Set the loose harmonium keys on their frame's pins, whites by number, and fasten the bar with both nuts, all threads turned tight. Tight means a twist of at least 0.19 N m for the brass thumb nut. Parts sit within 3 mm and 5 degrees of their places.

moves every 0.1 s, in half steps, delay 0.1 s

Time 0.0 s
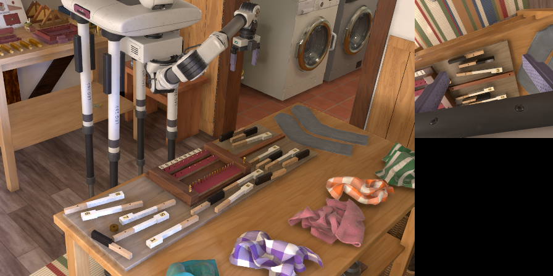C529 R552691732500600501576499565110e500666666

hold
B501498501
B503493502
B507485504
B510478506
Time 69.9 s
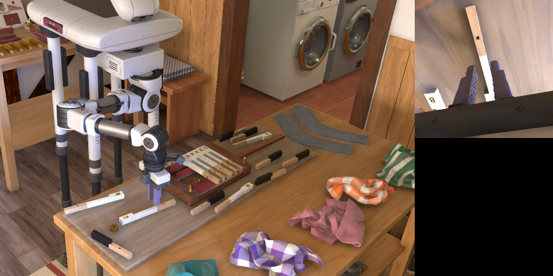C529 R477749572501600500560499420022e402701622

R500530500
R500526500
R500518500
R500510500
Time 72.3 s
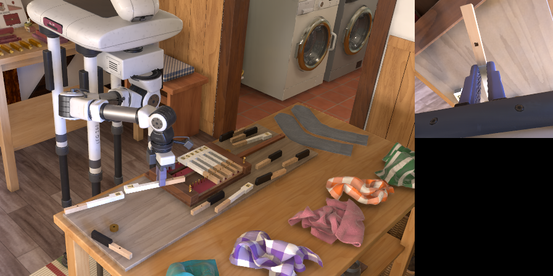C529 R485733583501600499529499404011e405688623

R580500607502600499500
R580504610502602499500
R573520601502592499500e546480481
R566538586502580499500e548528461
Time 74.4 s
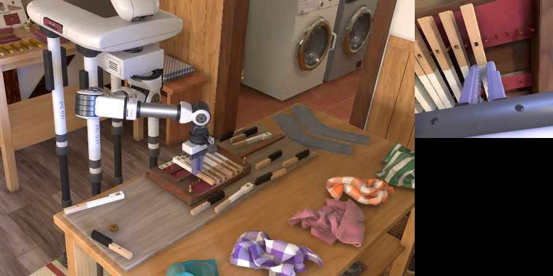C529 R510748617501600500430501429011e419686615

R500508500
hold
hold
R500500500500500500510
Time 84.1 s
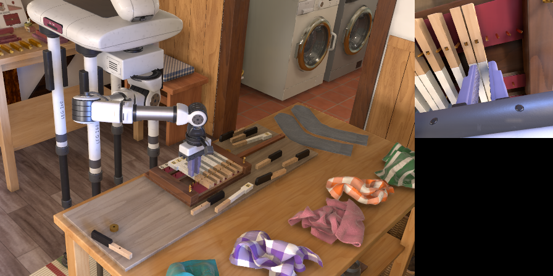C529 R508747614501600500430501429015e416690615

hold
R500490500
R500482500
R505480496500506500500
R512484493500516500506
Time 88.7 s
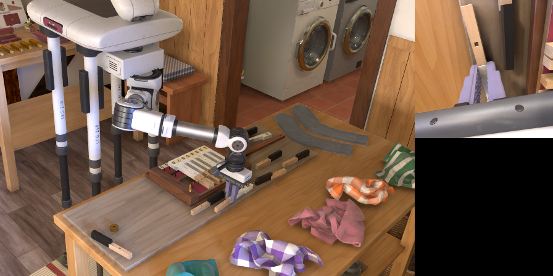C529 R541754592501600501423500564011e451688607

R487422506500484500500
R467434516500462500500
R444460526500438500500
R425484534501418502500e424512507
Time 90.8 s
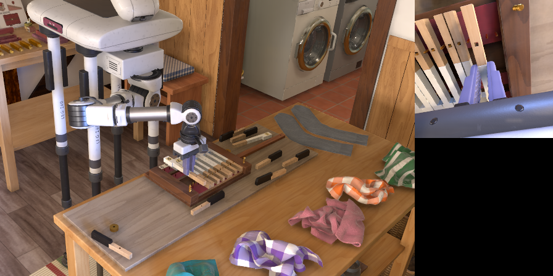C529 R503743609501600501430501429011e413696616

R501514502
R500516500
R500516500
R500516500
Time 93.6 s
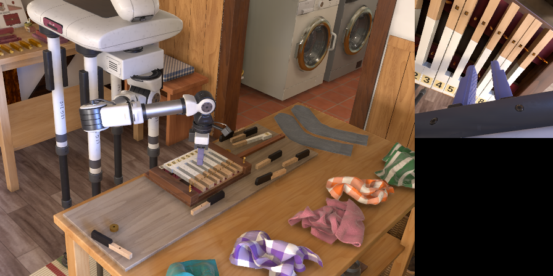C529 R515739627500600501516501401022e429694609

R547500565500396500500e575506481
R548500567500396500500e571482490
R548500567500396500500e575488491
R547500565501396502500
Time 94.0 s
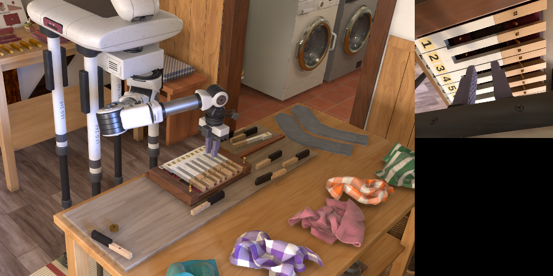C529 R525739641500600500580500441022e445693606

R547502565501396502500
R547500565500396500500e582498501
R548500567500396500500e579486506
R548500567500396500500e584496510
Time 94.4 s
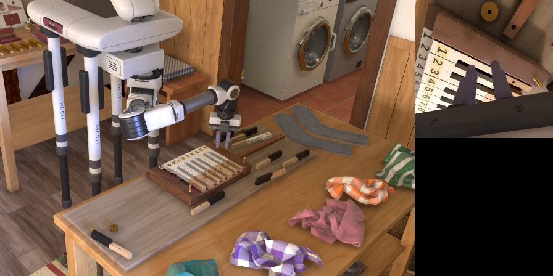C529 R535739655500600499599500514022e463694606

R547500565502396499500e586514511
R547500565502396499500
R548500567500396500500e581498522
R548500567500396500500e578482530
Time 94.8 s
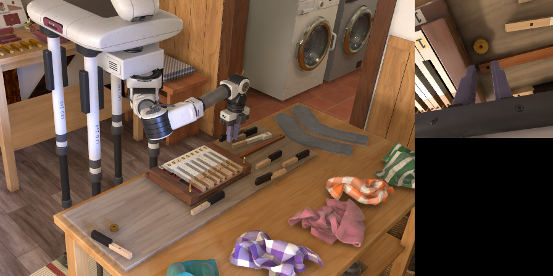C529 R545740669501600500561500579022e482695609

R547500565501396502500
R547500565501396502500
R547502565500398500500
R540508560502406499500
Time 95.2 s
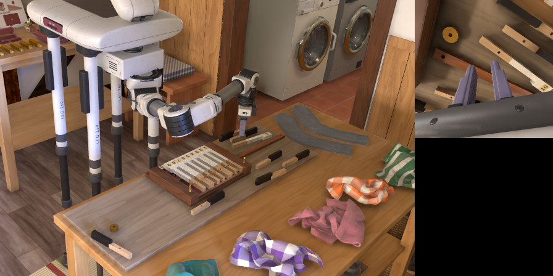C529 R555740683500600500489500599022e499697617

R534514549502422499500
R523520533500448500500
R511520517500472500500
R502514506
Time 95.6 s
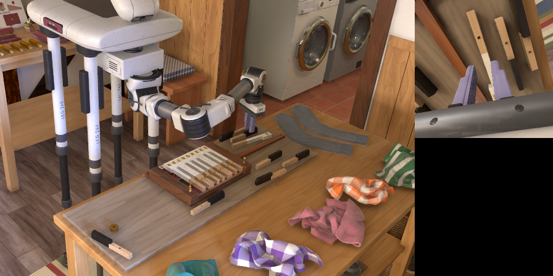C529 R562743692500600501443500582022e508701621

R501504502
hold
R500500500500500500500
hold
R500506500
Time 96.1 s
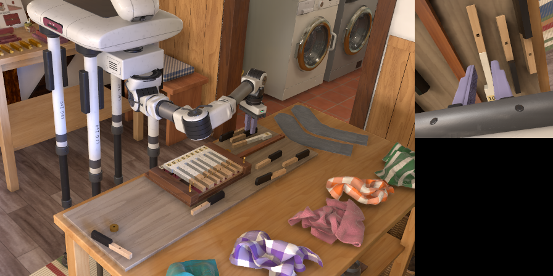C529 R562744693500600501441499581022e508701622

R500514500
R500522500
R499528498
R499532498
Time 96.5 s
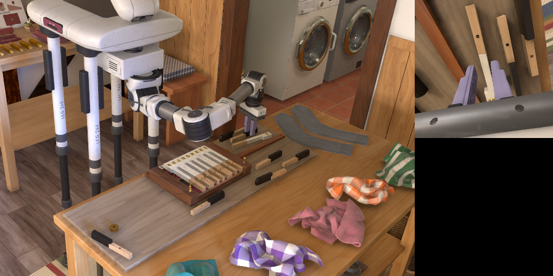C529 R562747693500600501441499581022e508704621

R502532499
R500526500
R500518500
R500510500
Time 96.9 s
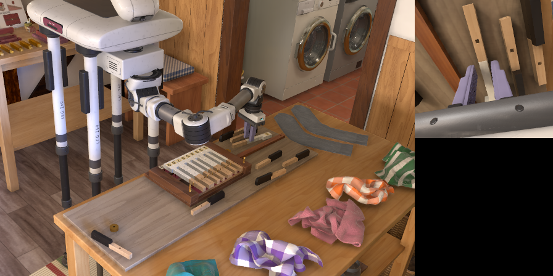C529 R562753693500600501441499581022e508706621

hold
hold
R500500500500500500485
hold
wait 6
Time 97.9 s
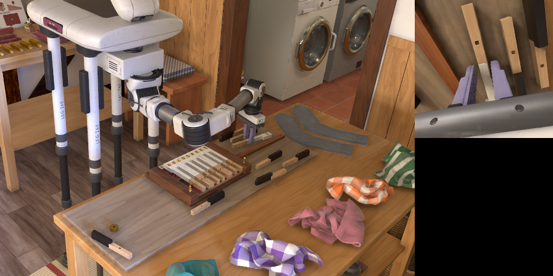C529 R562754693500600501441499581022e507707621

hold
hold
hold
hold
R500486500500500500504
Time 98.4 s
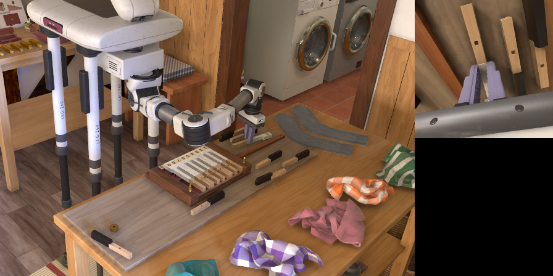C529 R562754693500600501441499581011e507707621

R498470497500504500500
R490440487500518500500
R483418475500538500500
R471420457500562500500
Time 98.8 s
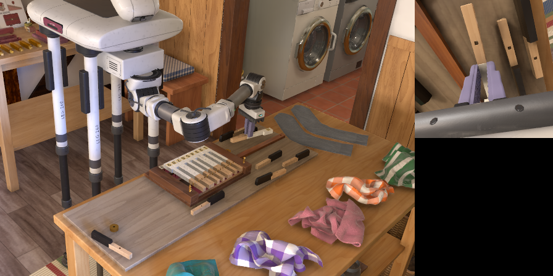C529 R560743690500600501453499588011e505700619

R460438443500582500500e422422473
R453466435500594500500e405424471
R451486432500600500500e404448472
R451498432500600500500e414484472
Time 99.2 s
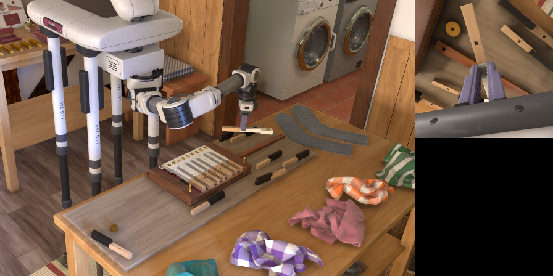C529 R552734679501600501508499600011e491689615

R451500432498600501500e416492475
R450502435500600500500
R452500433500600500500
R451500432500600500500
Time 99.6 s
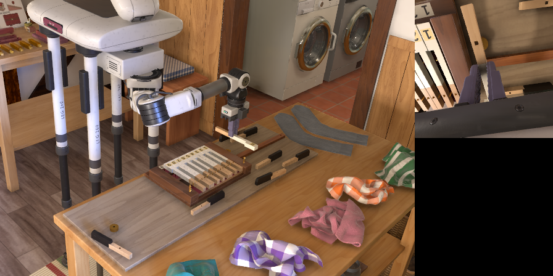C529 R540734662501600500579499561011e467684609

R451500432498600501500
R452500433500600500500e413486503
R450498435500600500500e414490507
R449500433500600500500e423514503
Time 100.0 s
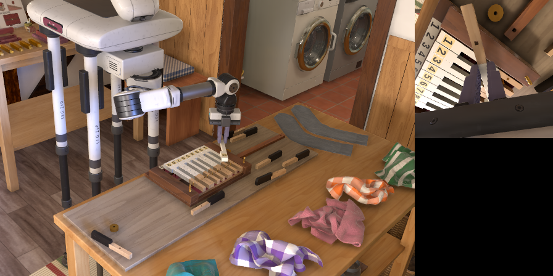C529 R530734648500600500600500491011e448681610

R451500432500600500500e425514506
R452500433500600500500
R450500435498600501500e426486523
R450500435498600501500e433510515
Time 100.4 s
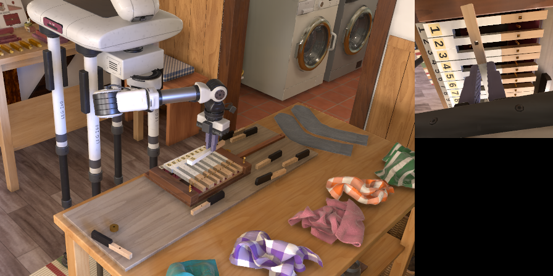C529 R519734634500600500567500426011e431681613

R451500432500600500500e438508519
R451500432500598500500
R452498433499598498500e443498525
R452500433499600498500e451512519
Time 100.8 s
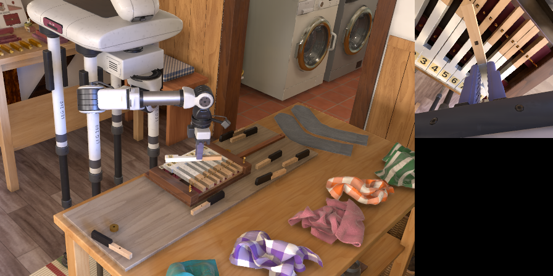C529 R509734619501600501500501400011e418682617

R452504433500598500500e456502522
R455516441498588501500e466490525
R464528452498574501500
R477532467500550500500
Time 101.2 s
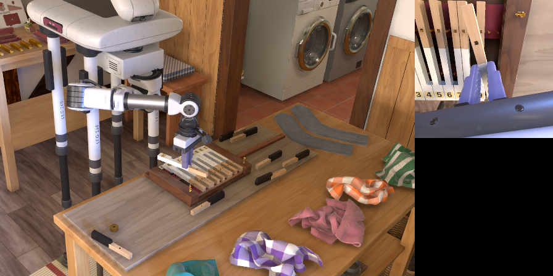C529 R500736608501600500444501417011e411682621

R488528482500526500500
R495516494499510498500
hold
hold
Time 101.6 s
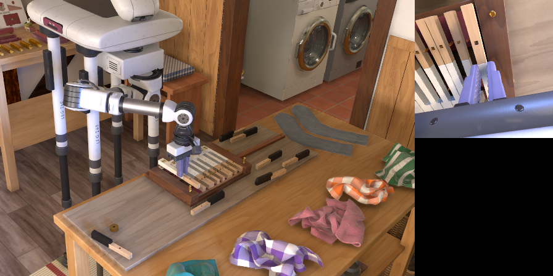C529 R498741604502600500430501429011e408683623

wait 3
R500502500
R500504500
R501510502
R501514502
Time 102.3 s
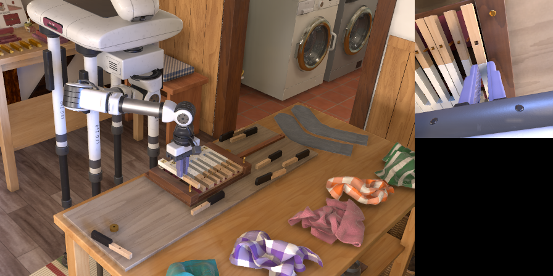C529 R498742604502600500430501429011e408683622

R500516500
R499514498
R500512500
R501510502
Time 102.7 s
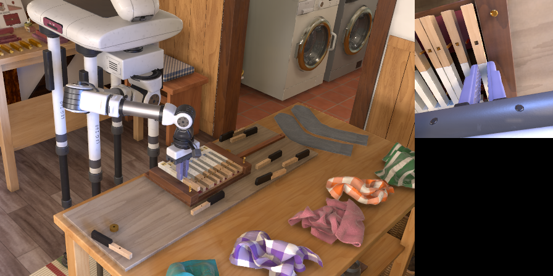C529 R498745604502600500430501429011e408684622

R501508502
hold
R500502500
hold
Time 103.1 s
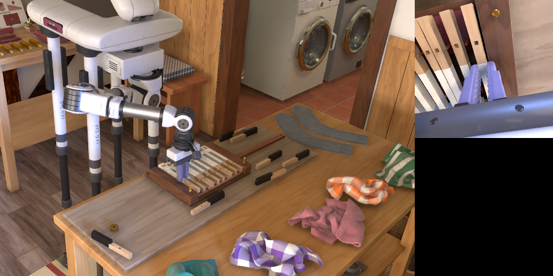C529 R498746604502600500430501429011e408685622

hold
hold
R500500500500500500510
R500500500500500500504
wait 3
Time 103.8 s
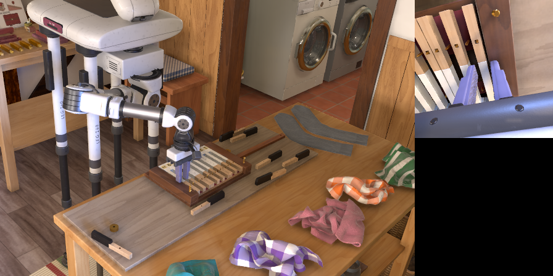C529 R498746604502600500430501429021e408685622

hold
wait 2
R500490500
R502482506500498500500
R512478524500490500500
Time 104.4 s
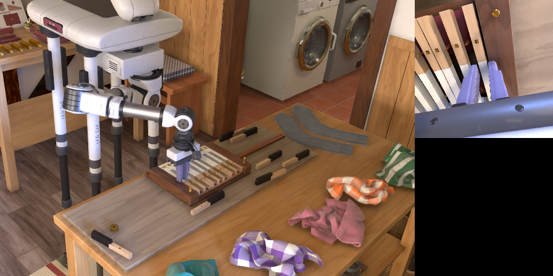C529 R498746604502600500430501429015e408685622

R522480547501478502507
R537488578500464503500
R552496604500452500500
R559500622500446500500
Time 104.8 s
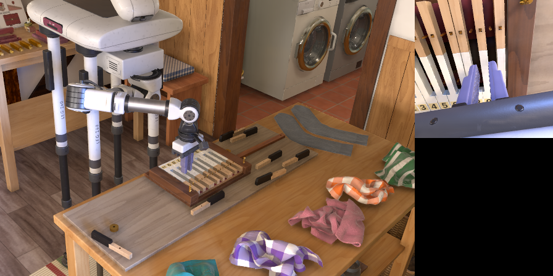C529 R504742617501600500446500416015e415682619

R560502626500442500500e580516456
R560502626500442500500e601532450
R561500625502442499500e617518461
R561500625502444499500e629496476
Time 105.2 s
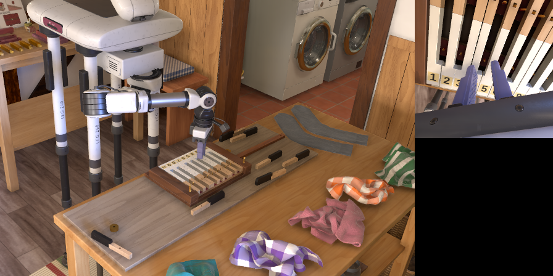C529 R517742644501600500485500401022e436685610

R561500628502444499500
R560500626501442502500
R560500626501442502500
R563500627502442499500e666520522
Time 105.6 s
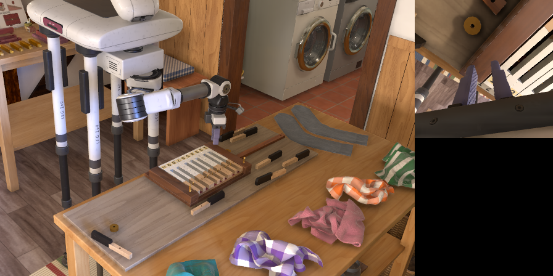C529 R529742671500600500528500404022e467681610

R560500623502444499500e663534534
R554502613502450499500e640520547
R545500595502458499500e608504552
R530500563500472500500e570502536
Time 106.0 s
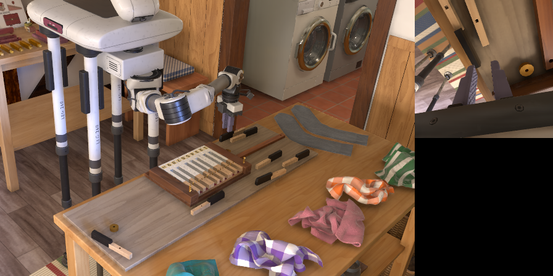C529 R541742696500600500562500422022e498685619

R515500532500486500500e535502521
R506500511502494499500e509502505
hold
hold
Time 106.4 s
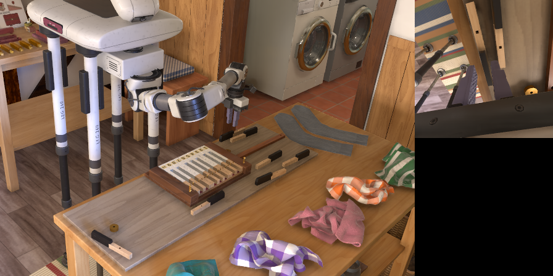C529 R544742703500600501570500429022e502685622

hold
R500506500
R500514500
R500524500
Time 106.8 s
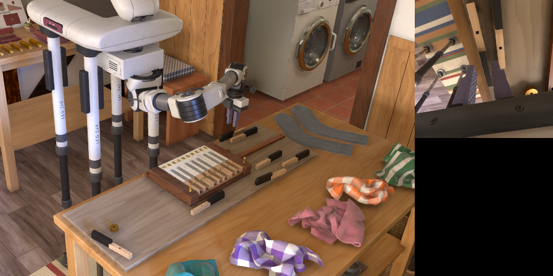C529 R544743703500600501570500429022e502686622

R499530498
R499532498
R502530499
R501524502
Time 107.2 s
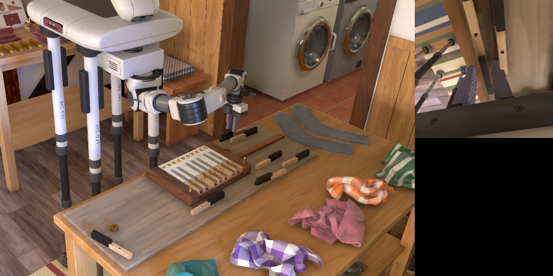C529 R544750703500600501570501429022e503689621

R500520500
hold
hold
R500500500
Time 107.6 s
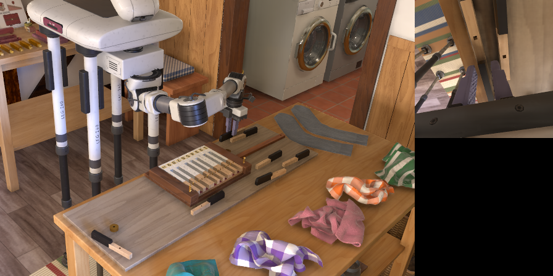C529 R544753703500600501570500429022e503690621

R500500500500500500485
hold
hold
hold
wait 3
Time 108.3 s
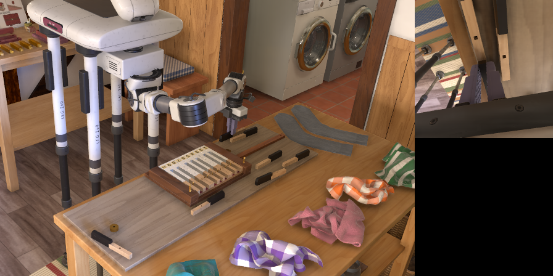C529 R544753703500600501570500429010e503690621

hold
R500488500
R498470494500504500500
R494440474500520500500
R490416446500540500500
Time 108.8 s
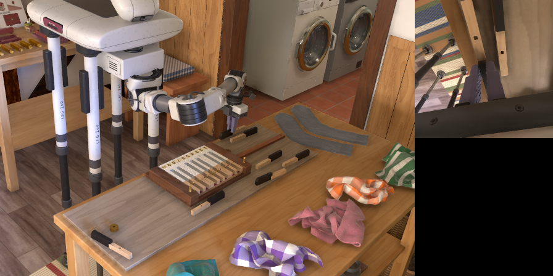C529 R544746700500600501566500425010e500687620

R483408411500566500500
R478416382500586500500
R475446366500598500500e374492460
R473476360501602502500e383520463
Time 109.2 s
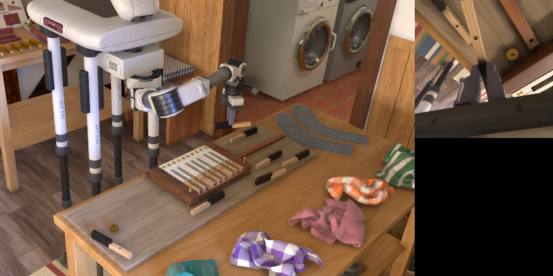C529 R539729677501600501513501401010e476679613

R473494358500604503500e385516474
R473500363498602501500
R477502385497586500500
R483510411498566501500
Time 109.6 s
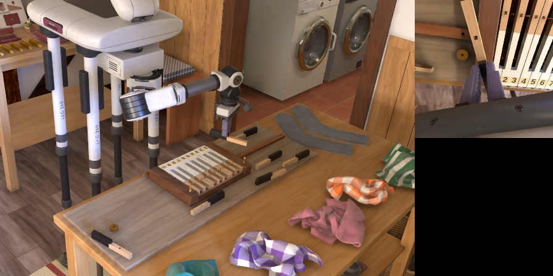C529 R534728649501600501444501417010e453681610

R490532446500538500500
R497552477500516500500
R499552493
R500538500
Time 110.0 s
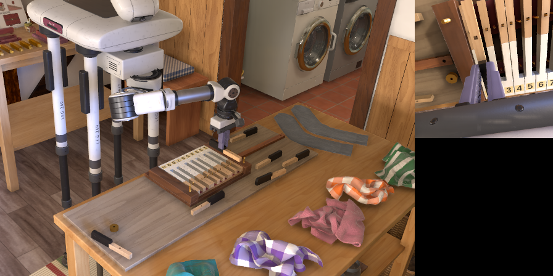C529 R533736642501600501430501429010e448682609

R500518500
R500506500
hold
hold
R500502500
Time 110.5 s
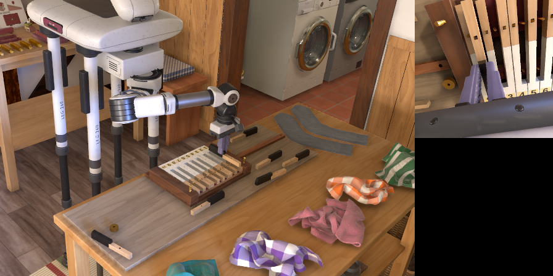C529 R533739642501600501430501428010e448684609

R498504501
R498508501
R500512500
R500514500
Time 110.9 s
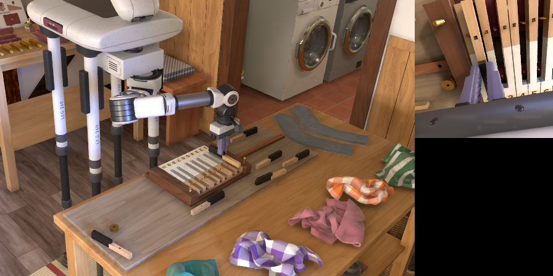C529 R533741642501600501430501428010e448685608

R500516500
R500516500
R500514500
R500514500
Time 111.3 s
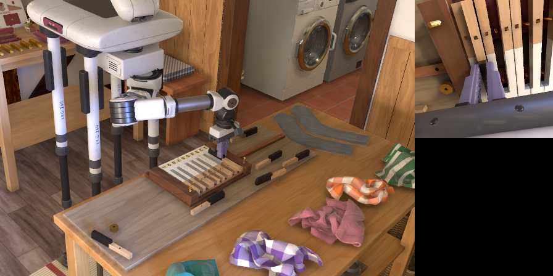C529 R533744642501600501430501428010e448686608

R500512500
R500508500
hold
hold
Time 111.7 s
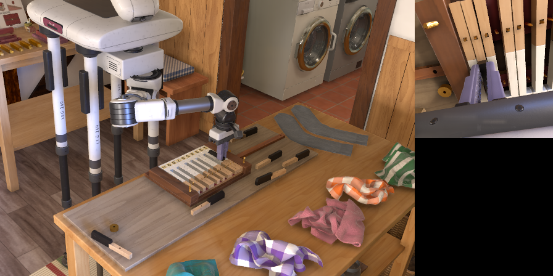C529 R533746642501600501430501428010e448687608

R500500500500500500505
hold
hold
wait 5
R500490500
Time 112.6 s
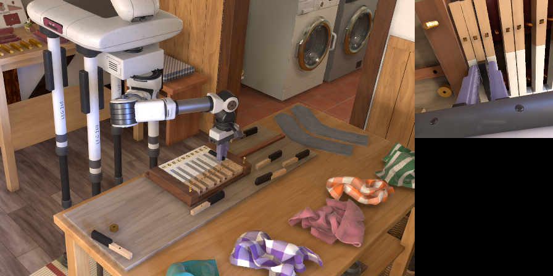C529 R533746642501600501430501428015e448687608

R500476500
R503468500500504500500
R512468503500508500507
R537478511499522498500
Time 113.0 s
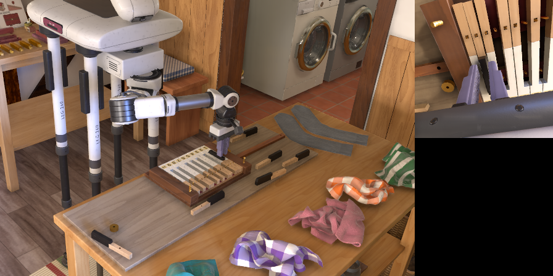C529 R534740642501600501428501430015e449684609

R565492520498540501500e576500499
R596500528498558501500e611510501
R618504536500572500500e628496516
R628500539499578498500e634502527
